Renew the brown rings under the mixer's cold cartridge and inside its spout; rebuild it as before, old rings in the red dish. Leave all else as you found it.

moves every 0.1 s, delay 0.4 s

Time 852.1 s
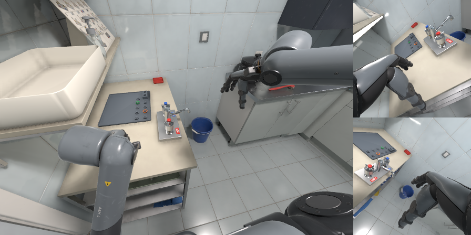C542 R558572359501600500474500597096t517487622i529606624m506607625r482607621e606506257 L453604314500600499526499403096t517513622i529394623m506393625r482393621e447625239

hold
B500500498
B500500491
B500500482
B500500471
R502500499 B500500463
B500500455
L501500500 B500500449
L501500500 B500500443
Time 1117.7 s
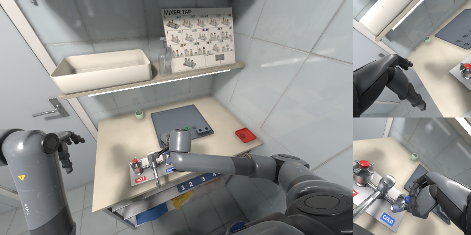C542 R490638340500600500460500592000t517536608i524551609m506544575r487540567e588600295 L408604312500600499526499403096t517513622i529394623m506393625r482393621e430624238

R500505500m500500497r500500497
R500505500t501507497i499493496
R500506500t502512494i499489493m500500497r500500497
R500507499t503514493i499487492m500500497r500500497
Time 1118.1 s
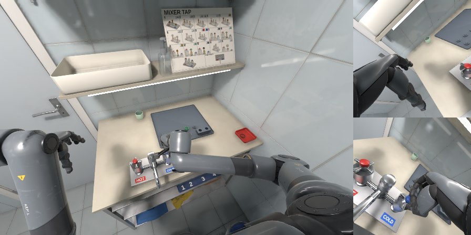C542 R490639340500600500460500592000t517539608i524551609m506544575r487540567e588600295 L408604312500600499526499403096t517513622i529394623m506393625r482393621e430624238

R501509499i499488492m500500497r500500497
R501510500499500499500m500500497r500500497
R502512500m500500497r500500497
R502513500m500500497
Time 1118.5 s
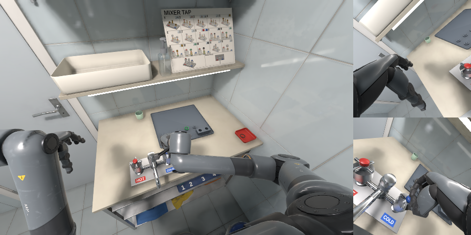C542 R489640340499600501460499592000t516541606i524548607m506544571r487541563e588600296 L408604312500600500526500403096t517513622i529394623m506393625r482393621e430624239

R502514500m500500497r500501498
R502515501m500500497
R502516501m500501498r500501499
Rr500501499
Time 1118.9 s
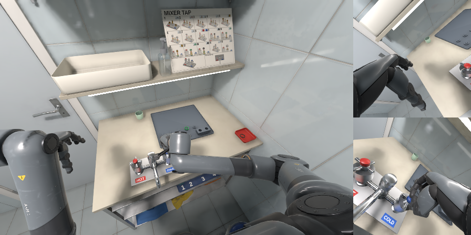C542 R489641340499600501460499592000t515541605i524547606m506544567r487541559e588600296 L408604313500600500526500403096t517513622i529394623m506393625r482393621e430624239

Rr500501499
hold
hold
R502512500
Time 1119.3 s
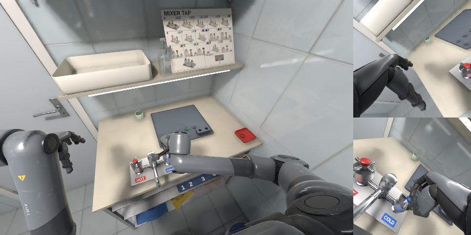C542 R489641341499600501460498592000t515541605i524547606m506545564r487542557e587600296 L408603313500600500526500403096t517513622i529394623m506393625r482393621e430624239

R502508500
R502502500
R502496500
R501491500
R500486500t504510495i499491494
R500487499t504510496i499492495
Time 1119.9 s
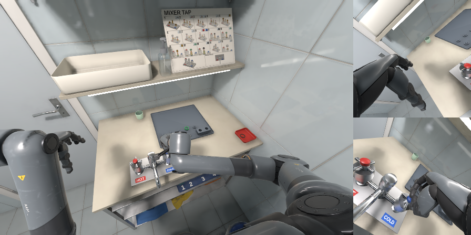C542 R490640340500600500460500592000t515542605i524548607m506545564r486543557e588600295 L408604312500600499526499403096t517513622i529394623m506393625r482393621e431624239

R500489499m500500501r500500501
R500493500t504509496i500493495
Rt504506497i500495496m500499502r500499502
Rm500499502
